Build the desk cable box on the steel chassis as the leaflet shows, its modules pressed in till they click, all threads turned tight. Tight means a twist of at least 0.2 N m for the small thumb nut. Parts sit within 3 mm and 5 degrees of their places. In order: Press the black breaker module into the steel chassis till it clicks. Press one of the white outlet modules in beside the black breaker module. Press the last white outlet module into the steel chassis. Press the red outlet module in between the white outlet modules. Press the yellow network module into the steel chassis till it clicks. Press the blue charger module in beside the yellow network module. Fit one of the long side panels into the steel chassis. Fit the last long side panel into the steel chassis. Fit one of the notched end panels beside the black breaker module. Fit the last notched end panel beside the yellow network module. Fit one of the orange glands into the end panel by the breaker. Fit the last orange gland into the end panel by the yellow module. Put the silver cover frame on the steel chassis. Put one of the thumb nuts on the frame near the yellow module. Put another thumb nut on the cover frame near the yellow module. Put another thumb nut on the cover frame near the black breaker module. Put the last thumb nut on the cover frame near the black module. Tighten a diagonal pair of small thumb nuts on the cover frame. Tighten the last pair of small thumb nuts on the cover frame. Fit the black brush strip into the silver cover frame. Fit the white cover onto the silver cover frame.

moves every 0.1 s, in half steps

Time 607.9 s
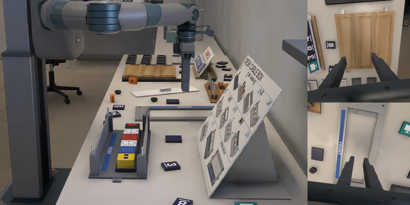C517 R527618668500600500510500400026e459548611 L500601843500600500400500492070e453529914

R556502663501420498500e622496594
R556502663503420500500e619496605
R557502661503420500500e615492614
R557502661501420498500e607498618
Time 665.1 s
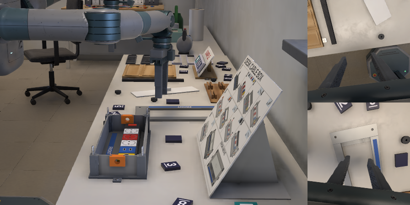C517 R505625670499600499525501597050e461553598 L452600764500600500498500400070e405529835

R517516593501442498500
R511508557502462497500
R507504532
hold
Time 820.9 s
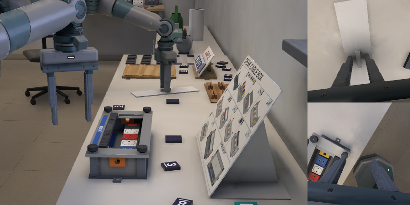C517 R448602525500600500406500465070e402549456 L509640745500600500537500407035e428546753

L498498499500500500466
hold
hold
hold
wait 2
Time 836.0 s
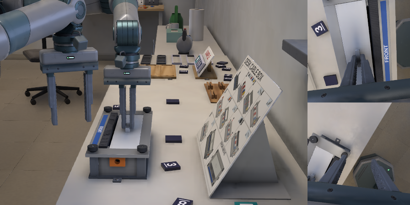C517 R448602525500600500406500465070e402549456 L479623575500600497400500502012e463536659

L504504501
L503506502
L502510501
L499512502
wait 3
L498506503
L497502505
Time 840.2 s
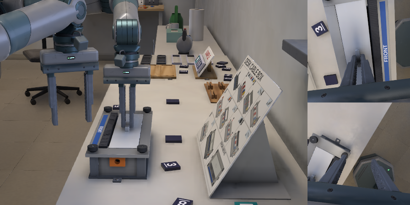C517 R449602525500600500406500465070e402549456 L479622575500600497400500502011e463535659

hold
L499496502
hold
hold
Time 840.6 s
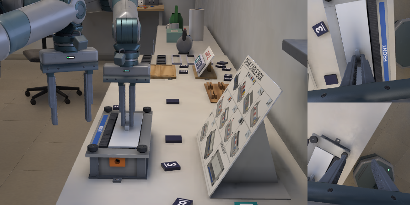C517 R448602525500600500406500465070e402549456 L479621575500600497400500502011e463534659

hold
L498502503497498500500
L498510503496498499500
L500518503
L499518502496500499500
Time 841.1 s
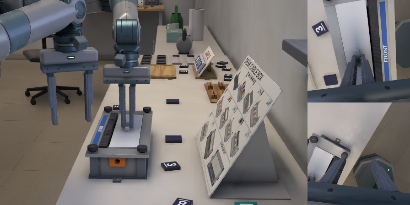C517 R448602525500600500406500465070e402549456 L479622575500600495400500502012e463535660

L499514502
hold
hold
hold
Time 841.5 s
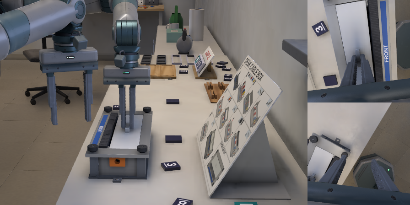C517 R448602525500600500406500465070e402549456 L479623576500600495400500501012e463536660

L498506499
L498502499
L500500497
L498500496
L498500496
L498500496
L498502496
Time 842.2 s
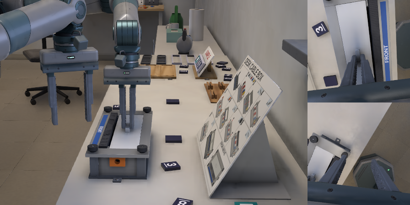C517 R448602525500600500406500465070e402549456 L479623575500600494400500502011e463536660

L498504496
L497508498
L497510500
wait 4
L497506500
L494502501
L494500501
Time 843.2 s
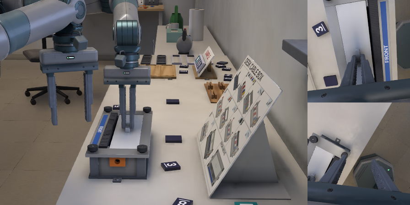C517 R448602525500600500406500465070e402549456 L479623575500600494400500502011e463536660

L492500501
hold
L490500500
L492502501
L492504501
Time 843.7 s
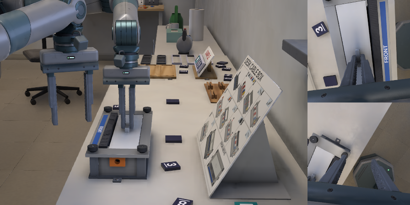C517 R449602525500600500406500465070e402549456 L479623575501600494400501502011e463535661

L494508501
L497510500
hold
hold
hold
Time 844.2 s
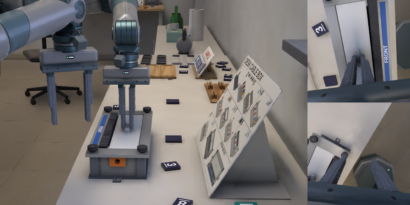C517 R448602525500600500406500465070e402549456 L479623575501600494400501502011e463536661

L499506502
L499502502
L502500501
L504500501
L506500502
L507500500
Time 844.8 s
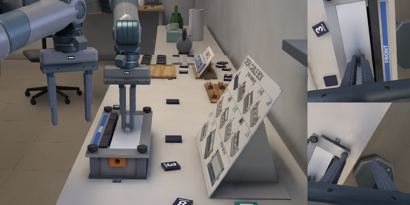C517 R448602525500600500406500465070e402549456 L479623575500600494400500502012e463536661

L506502502
L506504502
L502508501
L499510502
hold
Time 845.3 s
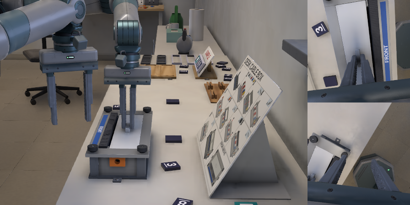C517 R448602525500600500406500465070e402549456 L479623575500600494400500502011e463536661

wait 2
L499506502
L498500503
L498500506
L497500508
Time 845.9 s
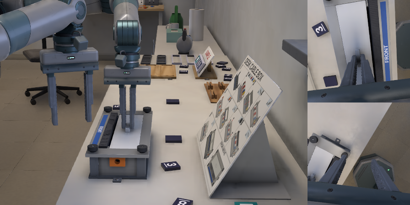C517 R449602525500600500406500465070e402549456 L479623575500600494400500502011e463536661

L497500510
L497500510
L499502509
L499504509
L499508504
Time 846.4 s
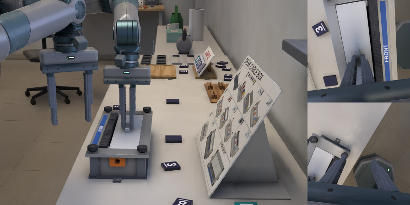C517 R448602525500600500406500465070e402549456 L479623576500600494400500502011e463536662

L499510502
hold
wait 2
L499504502
L499496502
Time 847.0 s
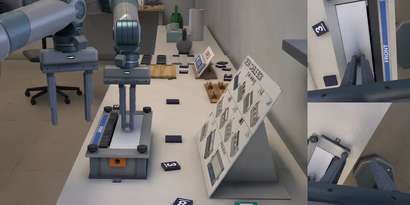C517 R448602525500600500406500465070e402549456 L479623576500600494400500502011e463536661

L499488502
L497482500
L497482500
L497486500
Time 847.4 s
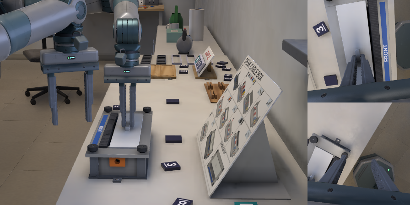C517 R449602525500600500406500465070e402549456 L479622575500600494400500502011e463535661

hold
hold
hold
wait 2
L495504504493498500500
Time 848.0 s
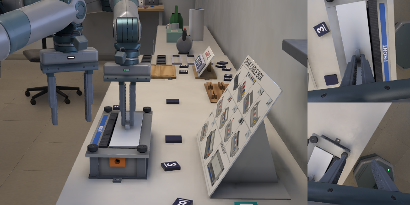C517 R448602525500600500406500465070e402549456 L479621575500600494400500502011e463535661

L495512504487498501500
L494518505487498501500
L495520504
L496514502
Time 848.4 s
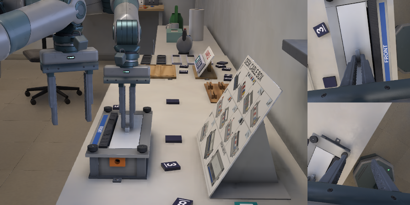C517 R448602525500600500406500465070e402549456 L479623576500599489400500501012e464537665

L496512502
hold
hold
L495506504
L493502503
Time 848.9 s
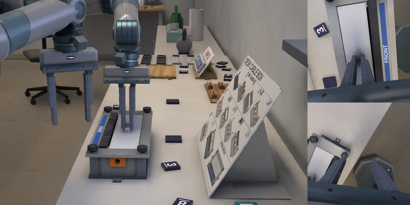C517 R448602525500600500406500465070e402549456 L479623576500599488400501501012e464537665

hold
L490500503
hold
L489502502
hold
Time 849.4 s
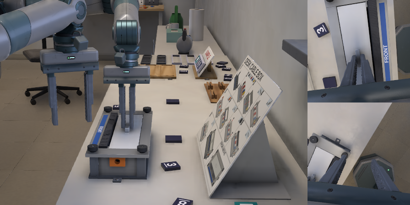C517 R449602525500600500406500465070e402549456 L479623576501599488400501501012e464537666

L489506502
L490508503
L493510503
L493512503
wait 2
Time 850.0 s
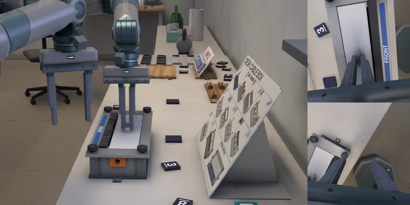C517 R448602525500600500406500465070e402549456 L479623576501599488400501501012e464537666

L495506504
L496502502
L498502503
L500500503
L503500502
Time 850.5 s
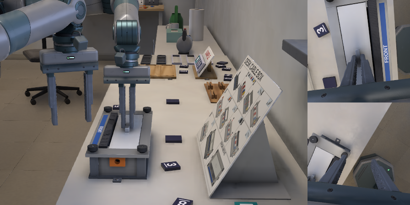C517 R448602525500600500406500465070e402549456 L479623576500599488400500501012e464537666

L505502503
L503504502
hold
L498508503
L496510502
L495512504
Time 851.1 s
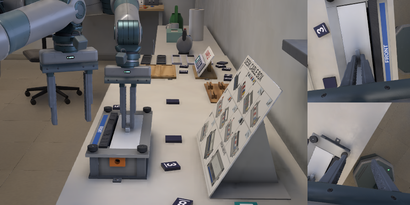C517 R448602525500600500406500465070e402549456 L479623576500599488400500501012e464538666

hold
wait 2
L495506504
L494502505
L493502507
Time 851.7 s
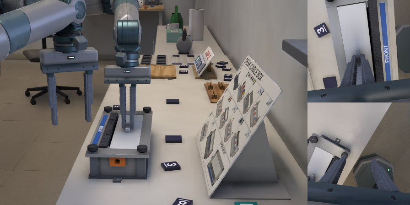C517 R448602525500600500406500465070e402549456 L479623576500599488400500501012e464537666

L494502508
L493502510
hold
L495504511
L496506509
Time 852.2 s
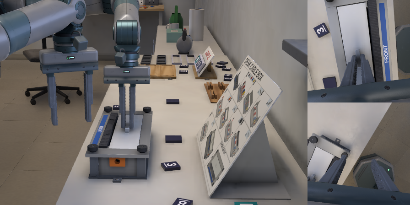C517 R448602525500600500406500465070e402549456 L479623576500599487400501501012e464537666

L497508508
L495512507
hold
hold
L495512507
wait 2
L497506505
L495502504
L494502501
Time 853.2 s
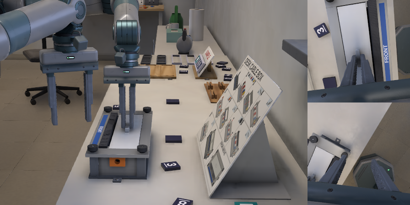C517 R448602525500600500406500465070e402549456 L479623576500599487400501501012e464537666

L497502498
L495502497
L496502495
L496504495
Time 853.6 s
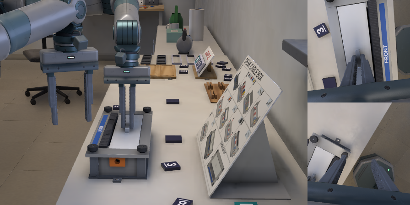C517 R448602525500600500406500465070e402549456 L479623575500599488400500501012e464538666

L497506498
L496508502
L497512505
hold
hold
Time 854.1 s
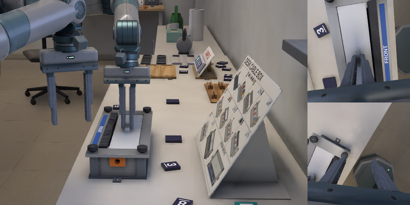C517 R448602525500600500406500465070e402549456 L479623575500599488400500501012e464538665

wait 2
L495504504
L497498505
L497490505
L495484507e498488499
